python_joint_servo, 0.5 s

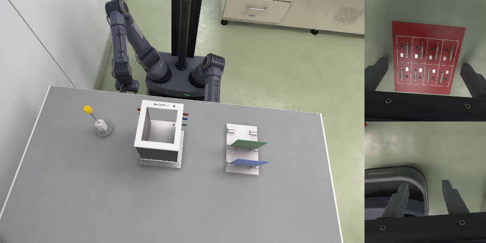R joints -44 -2 -36 107 -21 79 13, 351 -252 592, 0 0 -100, 0 -100 0, 50. L joints 3 95 -8 62 -28 25 -51, 517 154 21, -1 0 -100, -96 -27 1, 110. Torso joints 10. Base. Camera 932 41 1665, -39 0 -92, -10 99 4
right.servo_j([-0.771, -0.031, -0.621, 1.859, -0.369, 1.379, 0.233])
right.gripper.move(0.050)
left.servo_j([0.052, 1.659, -0.147, 1.078, -0.489, 0.441, -0.890])
left.gripper.move(0.110)
torso.move(0.010)
base.move(0.000, 0.000, 0.000)

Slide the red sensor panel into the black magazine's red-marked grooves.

left.servo_j([0.056, 1.677, -0.148, 1.059, -0.490, 0.438, -0.890])
